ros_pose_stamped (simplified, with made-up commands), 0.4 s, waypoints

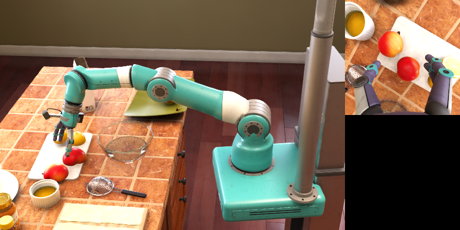R 664 -66 83, 33 19 -93, 43 -90 -3, 88, tips 0 -52 122, 10 50 123, -10 50 123. Camera 344 1308 1036, -2 -85 -53, -100 5 -4
pose: {position: {x: 0.6637, y: -0.0656, z: 0.0829}, orientation: {x: -0.958, y: -0.212, z: -0.184, w: 0.058}}
gripper: {position: 0.0879}
thumb: {thumb_x: 0.0000, thumb_y: -0.0518, thumb_z: 0.1222}
index: {index_x: 0.0097, index_y: 0.0505, index_z: 0.1232}
middle: {middle_x: -0.0097, middle_y: 0.0505, middle_z: 0.1232}

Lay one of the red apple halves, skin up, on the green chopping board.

pose: {position: {x: 0.6832, y: -0.0208, z: 0.0423}, orientation: {x: -0.954, y: -0.218, z: -0.203, w: 0.033}}
gripper: {position: 0.0884}
thumb: {thumb_x: 0.0000, thumb_y: -0.0520, thumb_z: 0.1221}
index: {index_x: 0.0097, index_y: 0.0512, index_z: 0.1227}
middle: {middle_x: -0.0097, middle_y: 0.0512, middle_z: 0.1227}
